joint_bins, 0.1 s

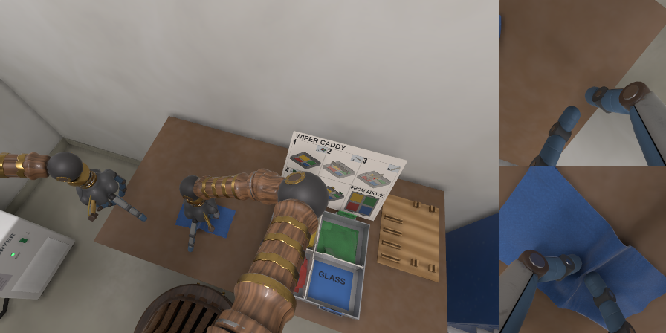R joints 13 72 -128 91 67 -54 0, 532 24 19, 0 0 -100, -2 100 0, 13, tips 0 -16 179, 146 0 157, 0 17 179, -146 0 157. L joints 75 79 -126 129 53 -68 49, 455 323 167, 8 -2 -100, -96 27 -9, 16, tips 0 18 179, 146 0 158, 0 -18 179, -146 0 157. Torso joints 590. Base. Camera 257 -259 1090, 45 15 -88, 31 -95 0

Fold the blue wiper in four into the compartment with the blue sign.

129 128 128 128 128 128 128 7 128 129 128 128 128 128 128 128 128 128 128 128 128 128 128 128 128 128 128 21 128 128 128 128 128 128 128 128 128 128 128 128 128 128 128 128
